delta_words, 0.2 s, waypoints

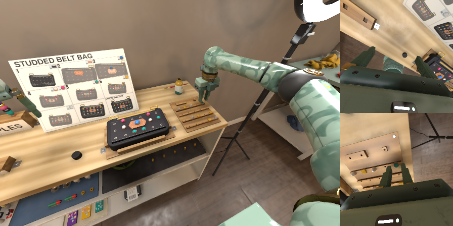R 178 393 514, -1 100 0, 93 1 36, 25. L -455 260 227, 0 100 0, 74 0 67, 110. Base. Camera 1281, 0 70 72, 100 0 0

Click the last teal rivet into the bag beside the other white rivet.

R down 14 away 1 tipaway 0 L right 0 tipaway 0 B500500500
